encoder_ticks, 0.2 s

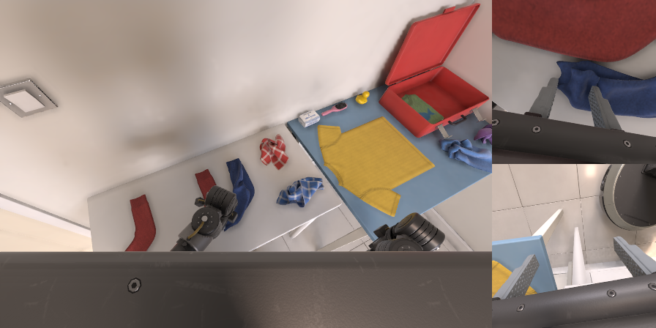R joints -15 -8 36 117 12 -101 -79, 235 -421 862, 0 0 -100, -51 86 0, 110. L joints -1 1 -37 91 12 -89 86, 343 75 793, 0 0 -100, 88 -48 0, 46. Torso joints 929. Base. Head 0 60. Camera 117 0 1608, 50 0 -87, 0 -100 0
1880,1952,2462,3384,2182,903,1144,110,2035,2056,1630,3080,2179,1030,3030,46,929,0,0,2048,2048,2730

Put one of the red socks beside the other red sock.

1879,1952,2462,3384,2182,903,1144,110,2028,2073,1622,3138,2193,987,3043,46,929,0,0,2048,2048,2730
